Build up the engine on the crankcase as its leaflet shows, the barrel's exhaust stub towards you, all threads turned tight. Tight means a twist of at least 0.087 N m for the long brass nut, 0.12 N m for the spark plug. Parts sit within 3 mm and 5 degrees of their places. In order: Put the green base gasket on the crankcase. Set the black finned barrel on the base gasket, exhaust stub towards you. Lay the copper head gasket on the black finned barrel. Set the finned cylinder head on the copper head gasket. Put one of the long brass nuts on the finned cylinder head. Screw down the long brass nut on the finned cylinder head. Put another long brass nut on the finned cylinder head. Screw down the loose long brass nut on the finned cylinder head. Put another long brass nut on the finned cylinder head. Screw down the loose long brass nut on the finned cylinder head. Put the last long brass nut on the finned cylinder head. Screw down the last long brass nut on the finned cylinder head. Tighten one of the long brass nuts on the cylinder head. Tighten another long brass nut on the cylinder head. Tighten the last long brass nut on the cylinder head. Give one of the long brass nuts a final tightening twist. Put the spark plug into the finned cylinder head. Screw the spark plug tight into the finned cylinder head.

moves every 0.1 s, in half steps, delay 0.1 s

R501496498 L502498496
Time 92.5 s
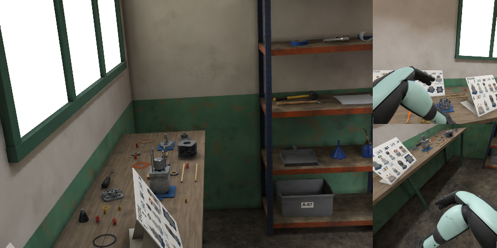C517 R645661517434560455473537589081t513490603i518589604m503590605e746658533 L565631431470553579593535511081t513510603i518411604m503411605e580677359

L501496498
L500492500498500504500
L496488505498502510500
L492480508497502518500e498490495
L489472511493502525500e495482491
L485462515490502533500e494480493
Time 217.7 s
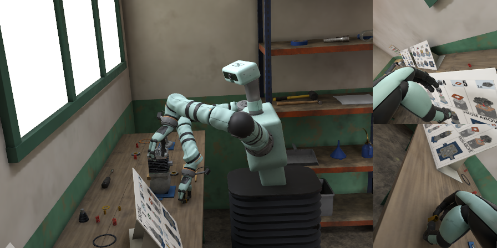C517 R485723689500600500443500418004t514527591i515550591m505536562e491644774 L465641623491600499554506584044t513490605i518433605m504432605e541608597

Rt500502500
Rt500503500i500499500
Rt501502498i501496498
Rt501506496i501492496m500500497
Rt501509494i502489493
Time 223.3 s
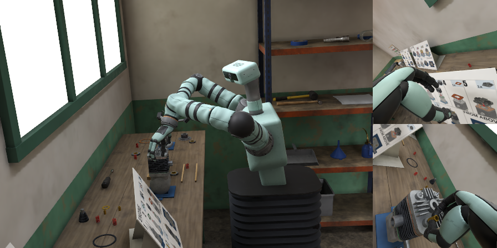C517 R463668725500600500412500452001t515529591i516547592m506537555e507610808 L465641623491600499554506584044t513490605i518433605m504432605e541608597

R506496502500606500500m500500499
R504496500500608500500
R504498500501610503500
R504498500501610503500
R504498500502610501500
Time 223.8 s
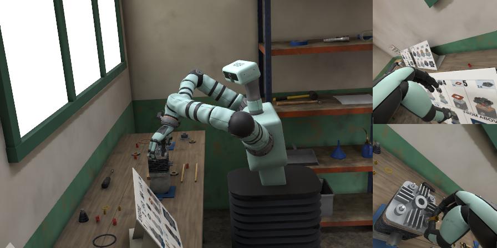C517 R463668725500600499412501548002t515529591i516547592m506537554e506601785 L466641623491600499554506584044t513490605i518433605m504432605e541608597

R504498500502610501500
R503498499502610501500
R503498499502608501500m500500501
R503498499502608501500
R503498499500608500500
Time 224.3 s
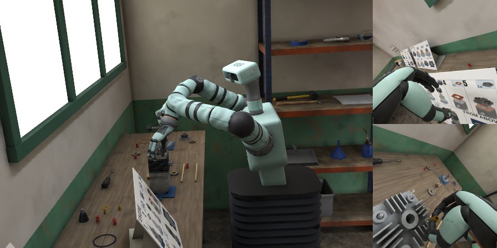C517 R464668725500600500498500600002t514529591i516548592m506537554e505603762 L466641623491600499554506584044t513490605i518433605m504432605e541608597

R503498499499610502500
R500498500499610502500
R500498500500608500500
R500500500500608500500t501502499
R500500500500608500500e466548559
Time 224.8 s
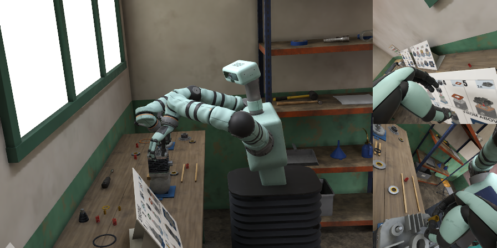C517 R464668724500600500585500552001t515529591i516549592m506537555e501614755 L466641623491600499554506584044t513490605i518433605m504432605e541608597

R499500502500610500500m500500501
R498500504500610500500
R498498504498602499500t500502499i501494496
R498492504498566499500t500503499i501493496m500500499
R500490504m500500498
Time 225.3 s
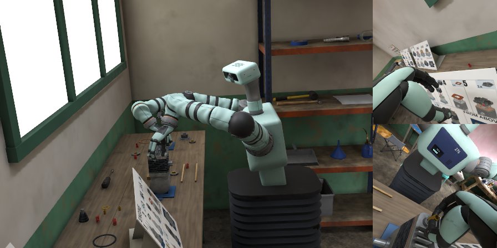C517 R463668724500600501591500460001t515529590i516549592m506537556e493626778 L466641623491600499554506584044t513490605i518433605m504432605e541608597

R501492503497504501500t500504499i501492496
Rm500500498
Rt500503499
Rt500502499i501493496
R501492503t500501499i501495497m500500501
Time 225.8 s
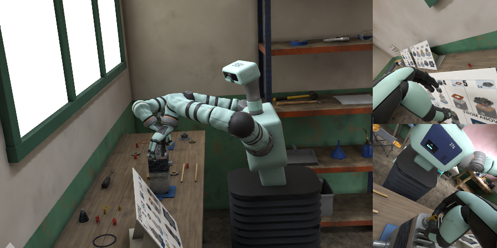C517 R463667724500600500589500455001t515530591i515549593m506538553e493627782 L466641623491600499554506584044t513490605i518433605m504432605e541608597

R501484503t500500499m500500502
R501474503i501496498m500499503
R500472504m500499503
R500474504t500502499
R503482503t499501501i499502501m500500505
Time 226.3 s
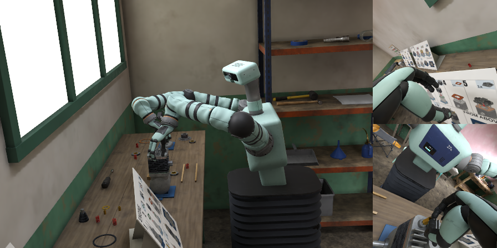C517 R463663724500600500589500455000t515530590i516545591m506537556e494625781 L466641623491600499554506584044t513490605i518433605m504432605e541608597

Rt500501501i499503501m500500505
Rm500500505
R504498502m500500502
Rm500500502
R504498502
hold
R506498502
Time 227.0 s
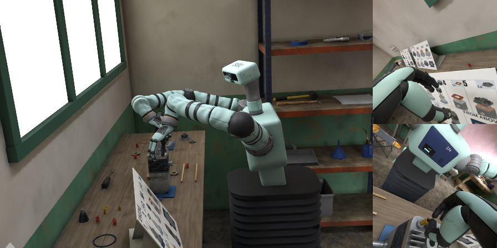C517 R463661724500600500589500455000t515531591i515548592m506536562e494624780 L465641623491600499554506584044t513490605i518433605m504432605e541608597

hold
hold
R503498503500456500500
R505498504500412500500
R508494497500400500500
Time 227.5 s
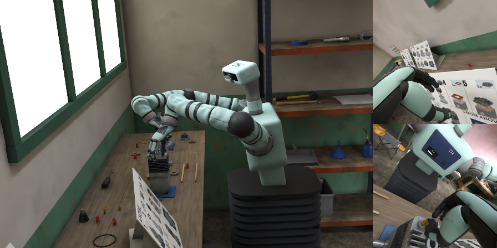C517 R463662725500600500595500468000t515531591i515548592m506536563e494622776 L466641623491600498554506584044t513490605i518433605m504432605e541608597

R508494497502400501500
R506494501502398501500
R507494505502392501500
R506496507502390501500
R505498509500392500500
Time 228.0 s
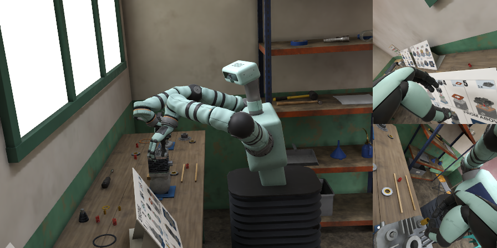C517 R464661724500600500579500561000t515531591i515548592m506536563e503611753 L466641622491600499554506584044t513490605i518433605m504432605e541608597

R504498506500392500500
R503496503499392502500
R504496502499392502500
R503496503500392500500
R503496503500394500500
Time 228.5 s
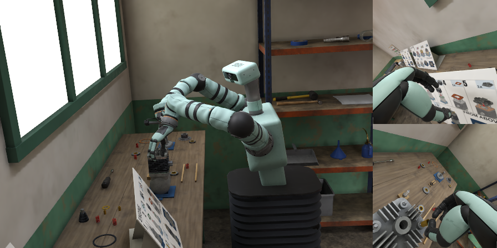C517 R464662725500600500486500599000t515531591i515548592m506536563e507600761 L465641623492600499554506584044t513490605i518433605m504432605e541608597

R503496503500394500500
R500496504500394500500
R500498504498394499500
R501498503498394499500
R500498504498392499500
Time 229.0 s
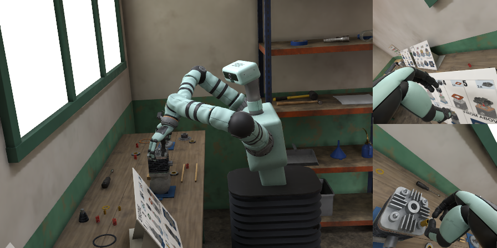C517 R464661725500600501407500537000t515531591i515548592m506536563e509596784 L466641623491600499554506584044t513490605i518433605m504432605e541608597

R498498504498392499500
R498498504498396499500
R498498504498426499500
hold
R499498502498496499500
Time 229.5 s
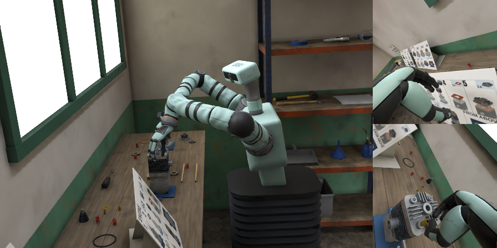C517 R463661725499600501415500447000t515531591i515548592m506536563e509606807 L465641623491600499554506584044t513490605i518433605m504432605e541608597

R502496501
hold
R503504503496500498500
R503512503493500497500
R503514503493500497500
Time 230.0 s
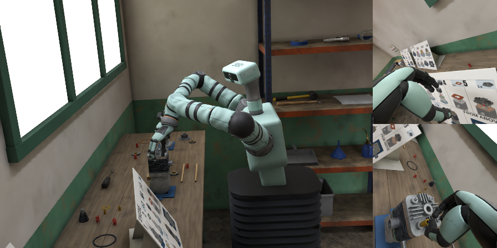C517 R463662725500600499416499445000t515531591i515548592m506536563e509607808 L466641623491600499554506584044t513490605i518433605m504432605e541608597

R501516503494500499500
R501514503496500500500
R503512503
R501514503
R501516503t500499501
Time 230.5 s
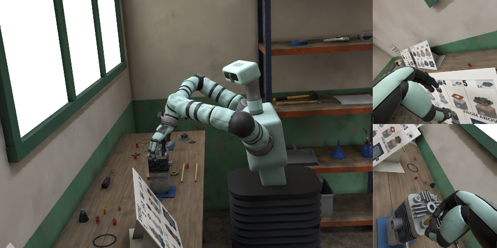C517 R463665725500600494417497445000t515531590i515548591m506536563e509610810 L466641623491600499554506584044t513490605i518433605m504432605e541608597

hold
Rt500499502i500500502
R501514503
Rt500499503i499500503
hold
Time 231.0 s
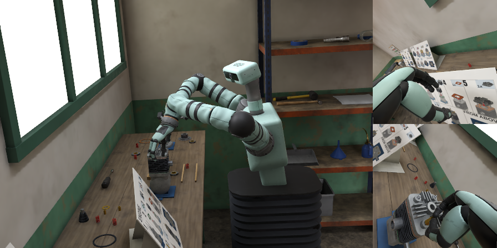C517 R463665725500600494417497445000t514531589i516548590m506536563e508610810 L466641623491600499554506584044t513490605i518433605m504432605e541608597

R501510503i499501504
R500504504t501499504
R499496506t501498504
R499484508
R499478508
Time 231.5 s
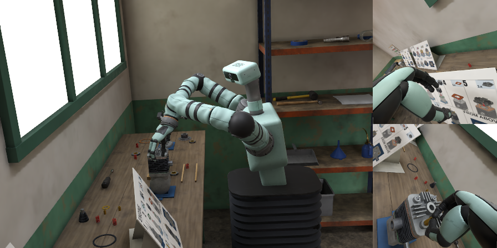C517 R463664725501600494417497445000t515531591i515547592m506536563e509610810 L466641623491600499554506584044t513490605i518433605m504432605e541608597

R502480505t500500499i500500499
R503486503t500501498i500500498
hold
Ri500500499
Rt500499499i500501499
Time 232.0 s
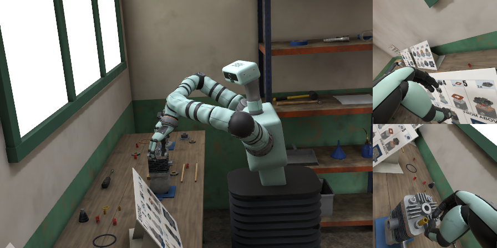C517 R463661726501600494417498445000t515531591i515548592m506536563e510609811 L466641623491600499554506584044t513490605i518433605m504432605e541608597

Rt499493500i499507500
R502500501502500501500t499491500i499508500
R504500500504500502500i499507500
R505500498504500502500 L504496502
R503502499504500500500
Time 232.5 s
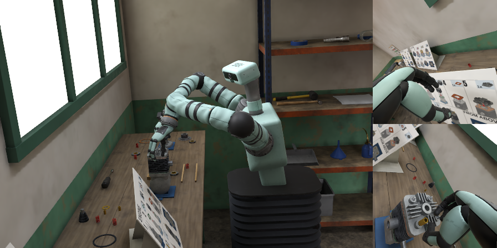C517 R463661726501600496417498445010t514523591i514555592m506536563e510608810 L465641623491600499554506584044t513490605i518433605m504432605e541608597

R503502499504500500500
R503502499504500502500
R503500499504500502500
hold
hold
